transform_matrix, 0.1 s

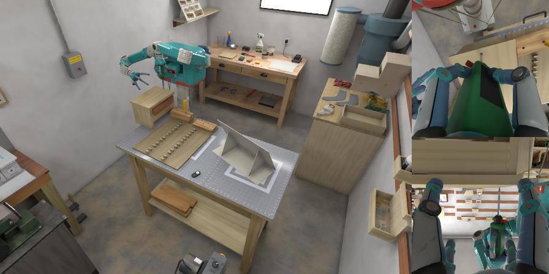R 331 -151 1227, -1 96 -29, -72 20 67, 126, tips 0 -73 123, 73 0 123, 0 73 124, -73 0 123. L 268 2 1320, 0 -1 -100, -49 87 0, 36, tips 0 24 121, 25 0 122, 0 -25 121, -24 0 121. Base. Camera 1641 1237 2123, -67 -39 -63, -51 86 0
right matrix: -0.696 -0.718 -0.007 0.331 -0.214 0.198 0.957 -0.151 -0.685 0.667 -0.291 1.227; gripper: 0.126; thumb: 0.000 -0.073 0.123; index: 0.073 0.000 0.123; middle: 0.000 0.073 0.124; ring: -0.073 0.000 0.123
left matrix: -0.873 -0.488 -0.005 0.268 -0.488 0.873 -0.006 0.002 0.007 -0.003 -1.000 1.320; gripper: 0.036; thumb: 0.000 0.024 0.121; index: 0.025 0.000 0.122; middle: 0.000 -0.025 0.121; ring: -0.024 0.000 0.121
base: 0.000 0.000 0.000

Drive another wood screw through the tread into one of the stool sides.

right matrix: -0.697 -0.717 -0.007 0.332 -0.214 0.198 0.957 -0.151 -0.685 0.668 -0.291 1.227; ring: -0.072 0.000 0.124
left matrix: -0.877 -0.481 -0.008 0.269 -0.481 0.877 -0.009 0.002 0.011 -0.005 -1.000 1.310; gripper: 0.021; thumb: 0.000 -0.006 0.102; index: -0.015 0.000 0.090; middle: 0.002 0.016 0.090; ring: 0.015 0.000 0.090
